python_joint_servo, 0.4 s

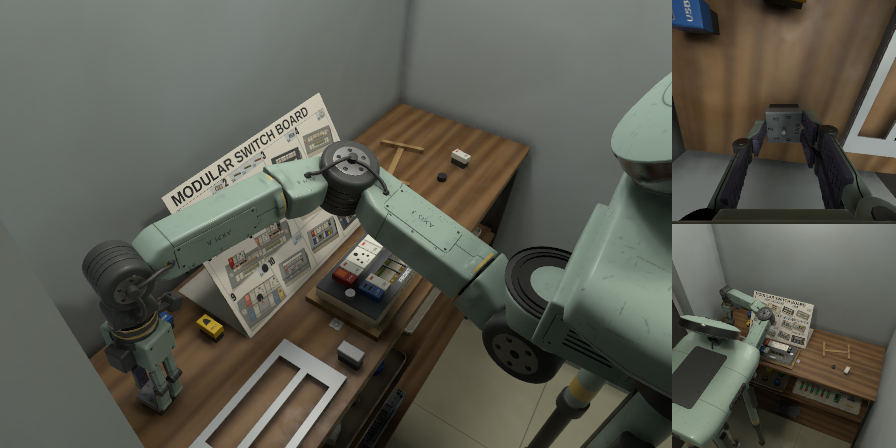R joints 10 106 -91 87 -72 86 158, 682 342 848, -2 9 -100, -99 -16 0, 44. Torso joints 561. Base. Camera 235 497 1566, 41 -60 -69, -82 -57 1
arm.servo_j([0.166, 1.858, -1.582, 1.512, -1.248, 1.497, 2.755])
arm.gripper.move(0.044)
torso.move(0.561)
base.move(0.000, 0.000, 0.000)

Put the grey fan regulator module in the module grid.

arm.servo_j([0.165, 1.875, -1.567, 1.501, -1.232, 1.515, 2.751])
arm.gripper.move(0.033)
